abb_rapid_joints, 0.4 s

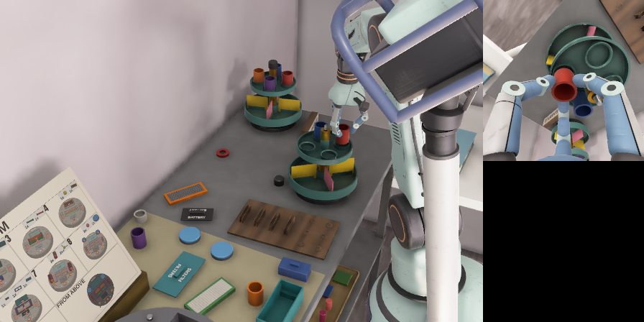R joints 61 8 109 10 59 -76, 206 -360 201, 0 0 -100, 98 18 0, 31, tips 0 -21 146, 20 12 147, -22 13 146. Torso joints 222. Base. Camera -8 947 1025, 30 -76 -58, -94 -35 -3
MoveAbsJ [60.8,7.6,109.0,10.2,58.9,-76.0], vmax, fine, tool0;
g_MoveTo 31.3;
Set_thumb [0.0,-21.4,146.3];
Set_index [20.5,11.7,146.6];
Set_middle [-22.3,13.4,145.9];
Set_torso [222.0];
Set_base [0.0,0.0,0.0];

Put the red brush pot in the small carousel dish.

MoveAbsJ [60.4,8.9,109.7,10.3,57.3,-75.9], vmax, fine, tool0;
g_MoveTo 16.0;
Set_thumb [0.0,-15.3,143.7];
Set_index [12.2,6.6,143.5];
Set_middle [-14.8,8.7,143.0];
